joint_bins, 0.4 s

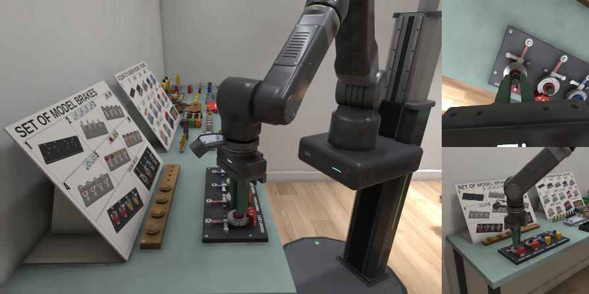R joints -25 48 82 0 50 21, 568 164 61, 0 0 -100, 7 -100 0, 15. Torso joints 472. Base. Camera 825 612 405, -40 -83 -38, -90 43 0

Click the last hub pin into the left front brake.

128 130 127 128 127 128 27 128 128 128 128
